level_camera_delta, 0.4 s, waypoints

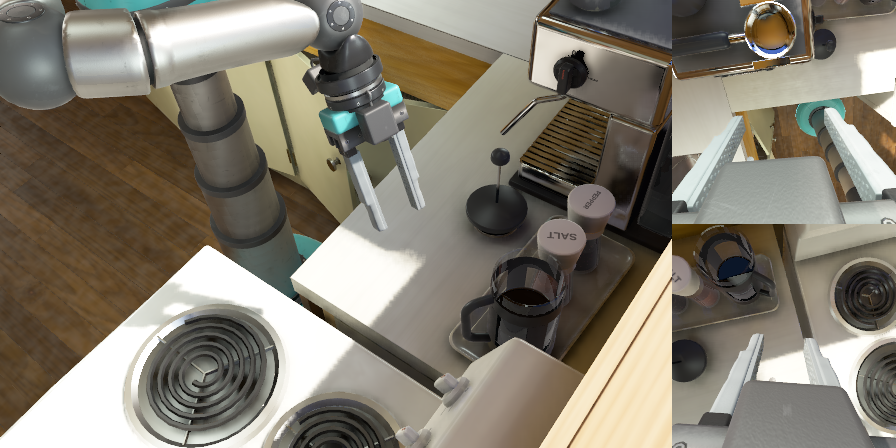R -11 598 499, 22 91 -35, -86 1 -51, 40. L 172 384 766, 0 100 0, -67 0 -74, 80. Camera 815, -10 77 63, 99 13 0

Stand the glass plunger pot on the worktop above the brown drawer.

R542555486484515486500 L500500500
